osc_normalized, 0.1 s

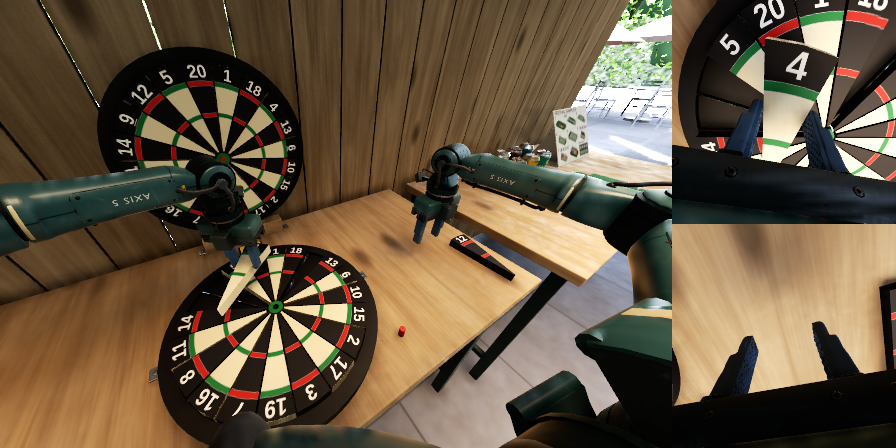R 474 -424 895, 1 1 -100, 14 -99 -1, 57. L 521 38 910, 4 -4 -100, -48 -88 2, 42. Base. Camera 112 -30 1274, 76 -28 -59, -34 -94 0

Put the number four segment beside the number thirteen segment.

[-0.039, -0.186, -0.015, 0.005, 0.006, -0.007, -0.03, 0.021, -0.165, -0.016, -0.001, -0.009, -0.067, 0.35, 0.000, 0.000, 0.000]
